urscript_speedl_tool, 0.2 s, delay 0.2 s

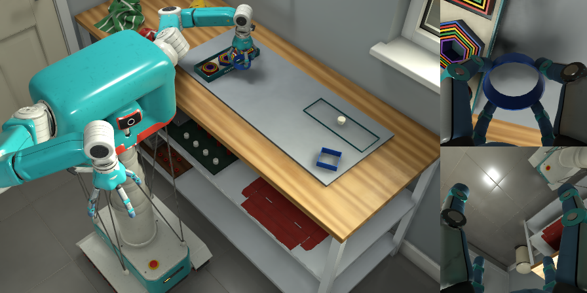R -285 1072 789, 0 100 0, 74 0 67, 126, tips 0 -73 123, 72 0 123, 0 72 123, -72 0 123. L 71 1371 1707, 0 100 0, 96 0 28, 70, tips 0 42 123, 42 0 123, 0 -41 123, -42 0 123. Base. Camera 1459, -1 75 67, 100 2 0

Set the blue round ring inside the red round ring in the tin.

speedl(in_tool([0.000, 0.000, 0.000, 0.00, 0.00, 0.00]), a=5) # right
rq_move(0) # right
set_thumb([0.000, 0.000, 0.000]) # right
set_index([0.000, 0.000, 0.000]) # right
set_middle([0.000, 0.000, 0.000]) # right
set_ring([0.000, 0.000, 0.000]) # right
speedl(in_tool([0.053, -0.209, 0.004, 0.02, -0.01, 0.49]), a=5) # left
rq_move(143) # left
set_thumb([0.000, 0.000, 0.000]) # left
set_index([0.000, 0.000, 0.000]) # left
set_middle([0.000, 0.000, 0.000]) # left
set_ring([0.000, 0.000, 0.000]) # left
set_base([0.000, 0.000, 0.00])
